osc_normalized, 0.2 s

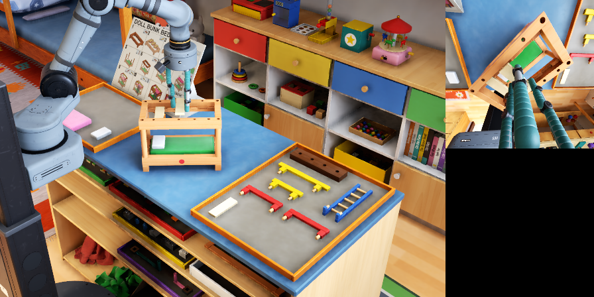R 499 -125 219, 1 0 -100, 71 -70 0, 43. Base. Camera -576 -1314 1106, 61 57 -55, 69 -73 1

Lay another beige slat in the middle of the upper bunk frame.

[0.002, -0.006, -0.013, -0.005, 0.005, 0.007, 0.48, 0.000, 0.000, 0.000]
